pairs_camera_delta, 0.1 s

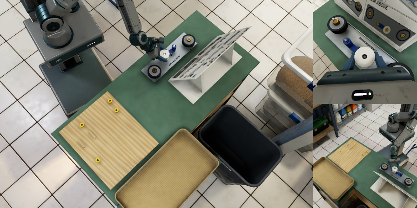R 45 -271 1624, 60 24 76, 4 94 -33, 55. Base. Camera 1486, 4 -34 -94

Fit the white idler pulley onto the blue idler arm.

position x=+0 y=+4 z=+11 rotation rx=-0.1 ry=+0.0 rz=+0.0 grip=-10
